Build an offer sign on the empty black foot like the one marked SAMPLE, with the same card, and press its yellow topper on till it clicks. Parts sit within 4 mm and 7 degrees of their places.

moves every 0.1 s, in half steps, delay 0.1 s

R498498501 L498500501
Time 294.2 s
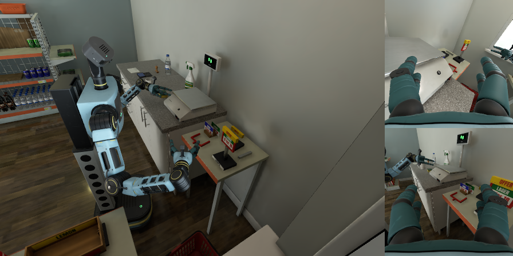C537 R497654419507507600600495494112t519434631i519566631m481566631r481434631e424679380 L459657563588507452457469416112t519566631i519434631m481434631r481566631e355692553

R498494501 L498496501
R498484501e500486500 L498486501e500486500
R498470501e500470500 L498470501e500470500
R497452499e500454500 L498452501e500454500
R497438499e502444499 L496438502e502446504
R496430500e504440498 L496430500e503442507
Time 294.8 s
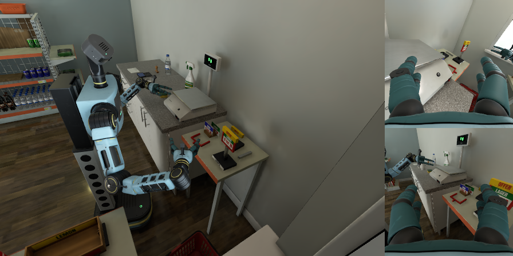C537 R497651419507507600600495494112t519434631i519566631m481566631r481434631e425676380 L459654563588507452457469416112t519566631i519434631m481434631r481566631e355688553

R498434501e502440499 L497434499e503442505
R498438501e500442500 L498438501e501442502
R498440501e500442500 L498440501e501442502
R498440501e500442500 L498440501e500442500
R496440502e500442500 L498442501e499442498
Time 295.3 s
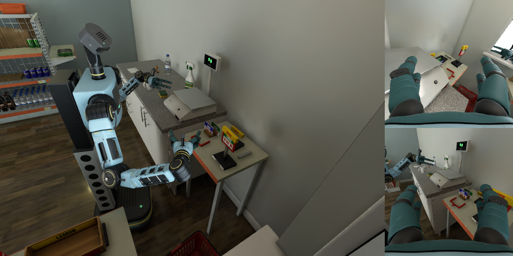C537 R497637419507507600600495494112t519434631i519566631m481566631r481434631e425662380 L459640563588507452457469416112t519566631i519434631m481434631r481566631e356675554

R496440502e500442500 L498442501e499442498
R496442502e500442500 L498444501e499442498
R498444501e500442500 L496444500e499442498
R498444501e500442500 L496444500e499442498
R497448499e498444501 L496448500e497444495
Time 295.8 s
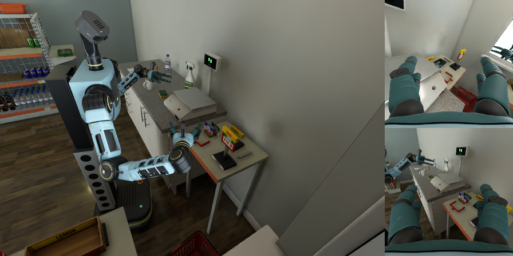C537 R497625419507507600600495494112t519434631i519566631m481566631r481434631e425650380 L459629563588507452457469416112t519566631i519434631m481434631r481566631e356663554

R497458499e497452504 L498460501e498448492
Re497468504 L498476501
hold
hold
hold
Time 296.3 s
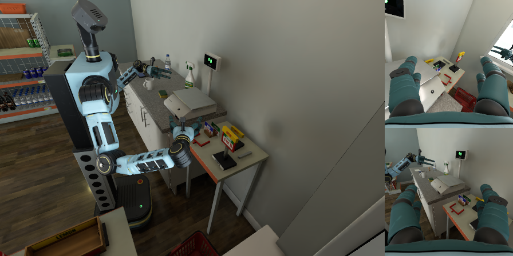C537 R497619419507507600600495494112t519434631i519566631m481566631r481434631e424644380 L459623563588507452457469416112t519566631i519434631m481434631r481566631e355657552

hold
B502499496
B506494484
B513487467
B519481451
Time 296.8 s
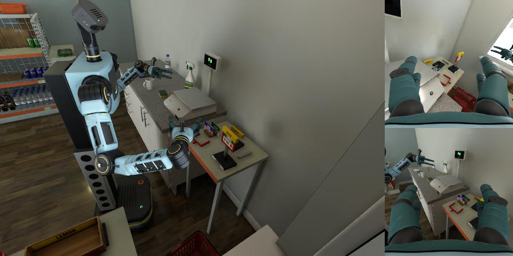C537 R497619415510507599599495491112t519434631i519566631m481566631r481434631e424644379 L462623560586507450454468417112t519566631i519434631m481434631r481566631e358657552

B524476439
B527473431
B528472428
B526474431
B523477440
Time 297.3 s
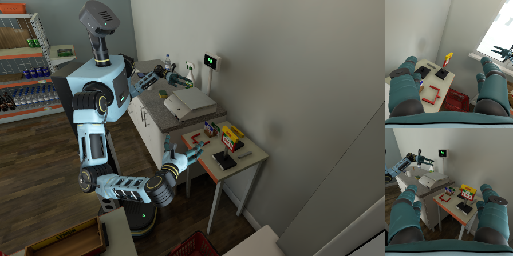C537 R495620373534507594594495466112t519434631i519566631m481566631r481434631e414644357 L498623522571507430435469431112t519566631i519434631m481434631r481566631e395657542

B518482453
B512488469
B506494485
B507498489
B516499479
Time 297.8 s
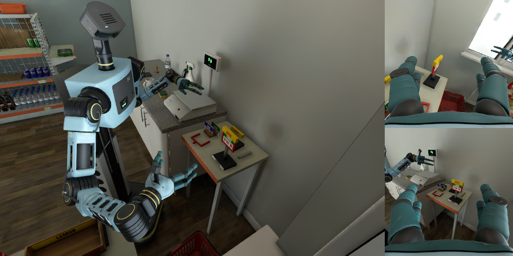C537 R490619357544507590590495457112t519434631i519566631m481566631r481434631e408644349 L508622505563507423428469438112t519566631i519434631m481434631r481566631e409657534

B528498461
B539496446
B547495435
B553494429
B554493426
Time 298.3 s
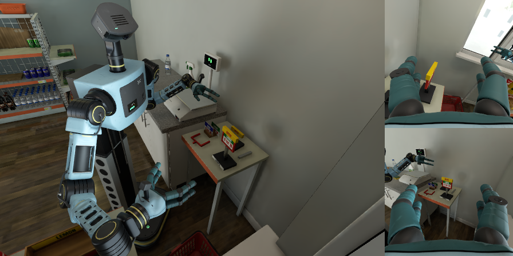C537 R489619338558507581581495442112t519434631i519566631m481566631r481434631e407644344 L532623481549507413419469451112t519566631i519434631m481434631r481566631e434657528

B552493428
B547494434
B540495445
B530497458
B519498474
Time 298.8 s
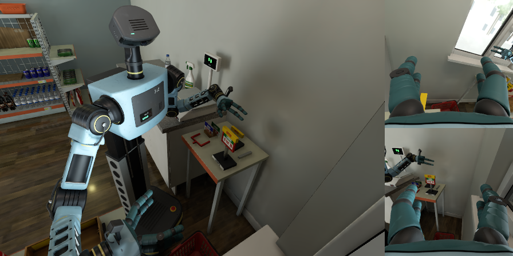C537 R483620310576507565565495424112t519434631i519566631m481566631r481434631e403644336 L559623438527507404409468472112t519566631i519434631m481434631r481566631e478657506

hold
hold
hold
hold
hold
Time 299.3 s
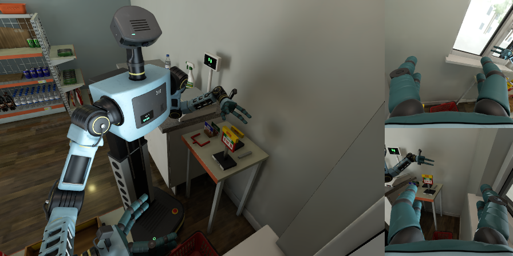C537 R480619309577507563564495423112t519434631i519566631m481566631r481434631e403644335 L559622436525507404409469474112t519566631i519434631m481434631r481566631e481657504

hold
hold
hold
hold
hold
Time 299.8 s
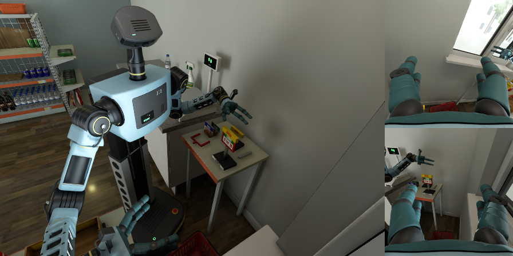C537 R481619309577507563564495423112t519434631i519566631m481566631r481434631e403644335 L559622436525507404409469474112t519566631i519434631m481434631r481566631e481657504

hold
L505494496486500518500t500498500i500503500m500503500r500497500
L511490490472502538500t500488500i500512500m500512500r500488500
L517484485452506567500t500488500i500512500m500512500r500488500
L522482481441510590500t500489500i500511500m500511500r500489500
